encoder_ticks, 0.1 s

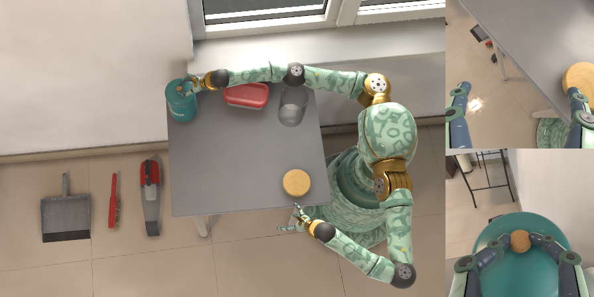R joints 107 22 -97 27 76 -36 114, 727 -268 185, 85 -13 -50, -15 -99 0, 13, tips 0 -12 96, 0 12 96. L joints 27 90 -16 131 90 -42 90, 399 210 117, 56 -50 -66, -66 -75 1, 83, tips 0 50 96, 0 -49 97. Torso joints 210. Camera 588 570 1839, 0 -34 -94, -100 8 -3
3261,2295,944,2358,2911,1644,3348,13,0,-12,96,0,12,96,2353,3069,1865,3538,3078,1572,3068,83,0,50,96,0,-49,97,210

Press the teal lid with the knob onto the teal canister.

3253,2287,949,2341,2915,1650,3337,0,0,7,85,0,-17,78,2353,3069,1865,3538,3078,1572,3068,83,0,50,96,0,-49,97,210
